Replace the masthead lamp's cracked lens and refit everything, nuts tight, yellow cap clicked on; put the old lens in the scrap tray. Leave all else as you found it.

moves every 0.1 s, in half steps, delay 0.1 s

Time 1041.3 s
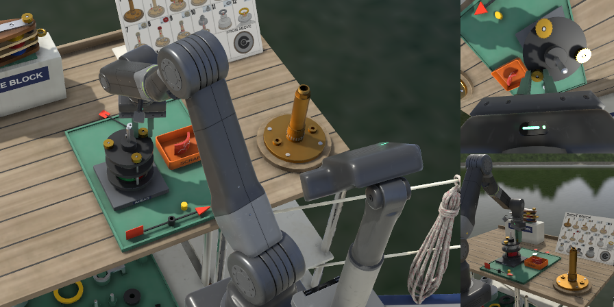C549 R477857568500600500401500514023e506737505

R501498498499620502500
R501498498499622502500
R501498498499622502500
R501498498500622500500
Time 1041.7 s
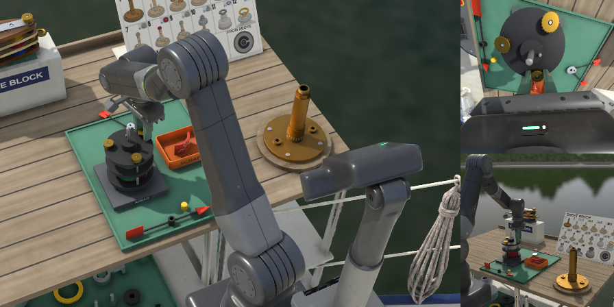C549 R477857568500600500459500591023e506737505

R500498500500622500500
R500498500500620500500
R500498500500620500500
R500498500499622502500
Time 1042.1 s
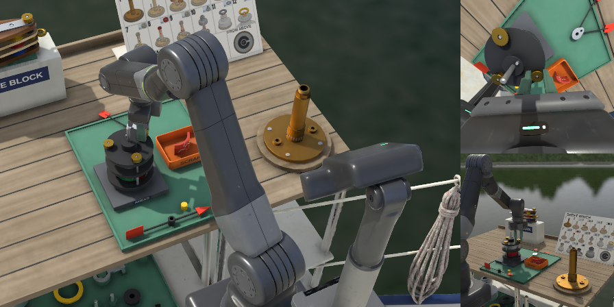C549 R477857568500600500545500589023e506737505

R500498500501622503500
R500498500502622501500
R500498500500622500500
R500498500500620500500
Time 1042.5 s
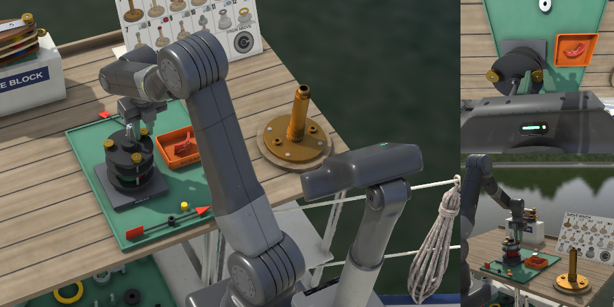C549 R477857568500600500598500520023e506737505

R500498500502620501500
R500498500502622501500
R502498501502622501500
R502498501502622501500
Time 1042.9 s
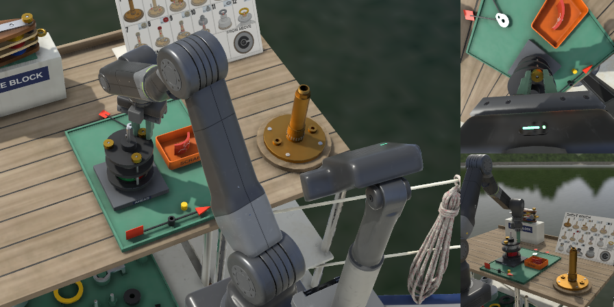C549 R477857568500600500583500445023e506737505

R502498501502622501500
R502498501502622501500
R502498501502620501500
R503498499502620501500
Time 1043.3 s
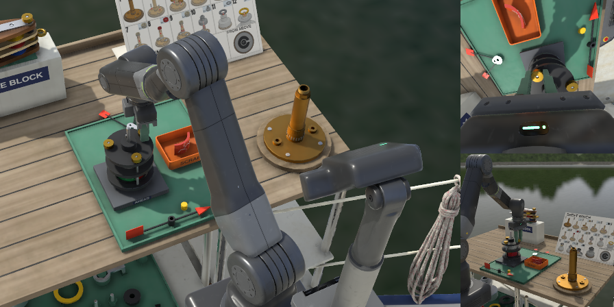C549 R477857568500600500498500400023e506737505

R503498499502622501500
R503498499502614501500
R501498498502572501500
hold
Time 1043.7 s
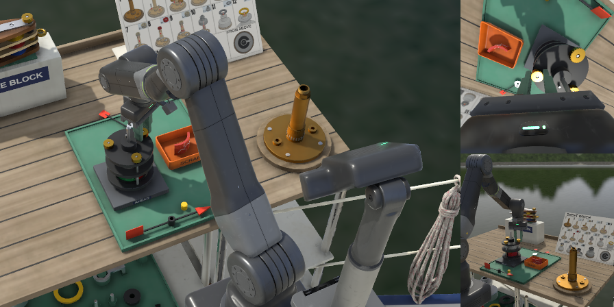C549 R477857568500600500437500422023e506737505

R501498498500504500500
hold
hold
R503498499500500500510
R503498499500500500508
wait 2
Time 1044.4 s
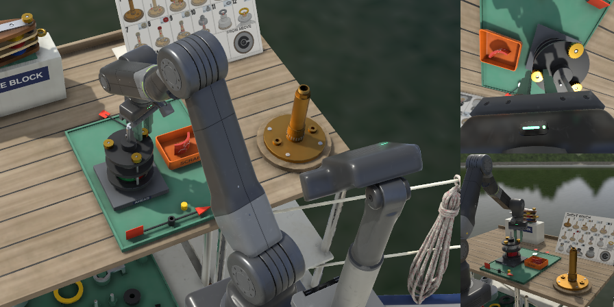C549 R477857568500600500437500423031e506737505

R501498498500492500500
R501500498500450500500
R501500498500404500500
R501498498500384500500
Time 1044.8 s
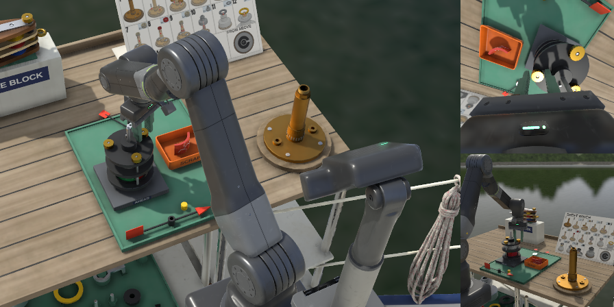C549 R477857568500600500468500405031e506737505

R501498498500380500500
R501498498502378501500
R501500498502378501500
R501498498500378500500
